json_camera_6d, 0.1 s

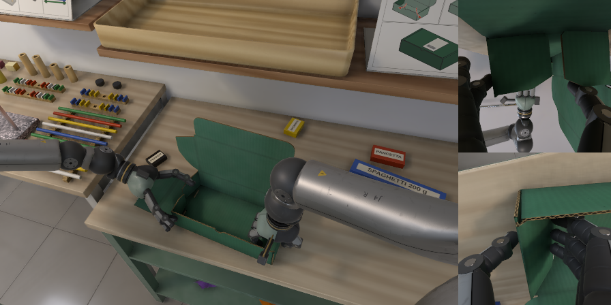R 112 215 755, 4 53 85, -92 -32 24, 39, tips 0 -29 145, 23 29 146, 0 28 146, -23 27 146. L -133 126 832, 89 45 10, 35 -80 48, 93, tips 0 53 147, 23 -84 143, 0 -57 148, -23 -79 145. Base. Camera 763, -6 -66 -75
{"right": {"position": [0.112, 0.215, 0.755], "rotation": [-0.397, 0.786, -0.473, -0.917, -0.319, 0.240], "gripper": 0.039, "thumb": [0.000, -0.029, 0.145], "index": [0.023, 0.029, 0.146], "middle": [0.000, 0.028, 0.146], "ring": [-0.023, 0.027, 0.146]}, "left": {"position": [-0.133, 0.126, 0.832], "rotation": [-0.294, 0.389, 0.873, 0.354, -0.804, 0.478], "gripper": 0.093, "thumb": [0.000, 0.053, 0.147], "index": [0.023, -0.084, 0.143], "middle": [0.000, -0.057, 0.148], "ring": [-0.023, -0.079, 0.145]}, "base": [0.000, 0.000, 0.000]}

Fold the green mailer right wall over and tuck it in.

{"right": {"position": [0.114, 0.218, 0.760], "rotation": [-0.398, 0.786, -0.473, -0.916, -0.312, 0.252], "gripper": 0.040, "thumb": [0.000, -0.030, 0.145], "index": [0.023, 0.028, 0.146], "middle": [0.000, 0.028, 0.146], "ring": [-0.023, 0.027, 0.146]}, "left": {"position": [-0.133, 0.125, 0.835], "rotation": [-0.297, 0.391, 0.871, 0.349, -0.805, 0.481], "gripper": 0.078, "thumb": [0.000, 0.051, 0.146], "index": [0.023, -0.084, 0.142], "middle": [0.000, -0.043, 0.149], "ring": [-0.023, -0.077, 0.146]}, "base": [0.000, 0.000, 0.000]}
